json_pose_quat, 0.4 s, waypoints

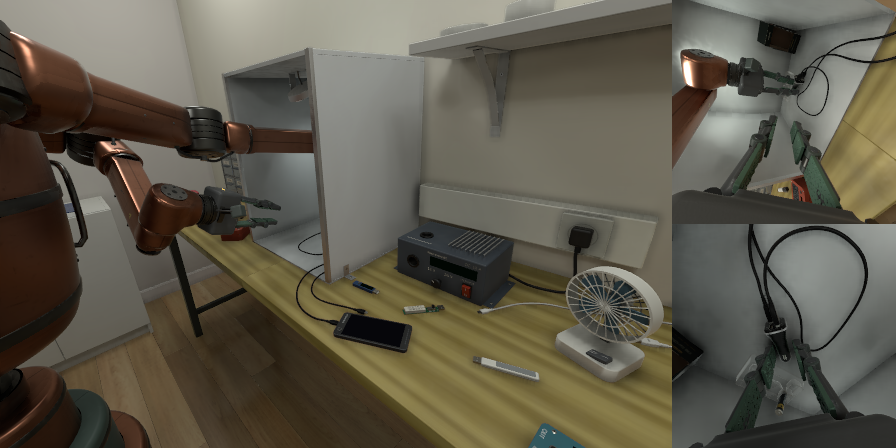R 723 -425 26, 16 6 -99, -38 93 -1, 32. L 504 -312 142, 90 -25 -35, -30 25 -92, 27. Camera -140 -737 393, 87 33 -36, 33 -94 -7
{"right": {"position": [0.723, -0.425, 0.026], "rotation": [0.083, -0.191, 0.978, 0.014], "gripper": 0.032}, "left": {"position": [0.504, -0.312, 0.142], "rotation": [0.380, -0.445, 0.692, -0.422], "gripper": 0.027}}

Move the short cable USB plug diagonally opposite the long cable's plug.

{"right": {"position": [0.716, -0.425, 0.056], "rotation": [0.075, -0.170, 0.983, 0.010]}, "left": {"position": [0.504, -0.313, 0.143], "rotation": [0.381, -0.445, 0.691, -0.422]}}
